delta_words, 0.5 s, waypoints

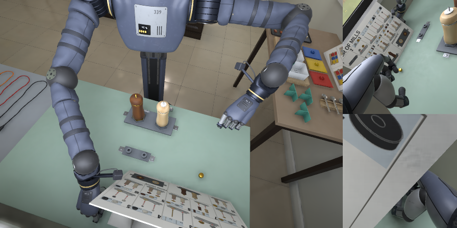R -185 716 56, 16 99 3, -15 5 -99, 10, tips 18 28 105, 18 63 107, 6 44 66, -10 41 59, -21 41 53. L 252 519 319, 0 100 0, 76 0 65, 23, tips 16 -20 106, 16 -73 108, 6 -43 74, -10 -40 66, -21 -39 60. Base. Camera 711, 7 83 55, 100 -9 0

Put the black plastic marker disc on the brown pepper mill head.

R left 4 up 20 away 13 ccw 4 close 4t500502500i500497499m500501500r500500499l501499501 L right 0 open 1t501500501i501500500m500500500r500500500l500500500 B500500500
